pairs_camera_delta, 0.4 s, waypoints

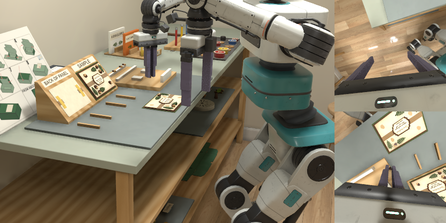R -67 -149 1905, -2 93 36, -84 18 -51, 12. L 79 -48 1299, -2 93 35, 44 -31 84, 126. Base. Camera 626, 2 -93 -36

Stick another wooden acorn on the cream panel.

R: position x=+50 y=+35 z=-61 rotation rx=+1.1 ry=-43.7 rz=-17.1 grip=-4 | L: position x=+0 y=+0 z=+0 rotation rx=+0.6 ry=+0.1 rz=+0.3 | base forward=+0 left=+0 turn_left=+0.0
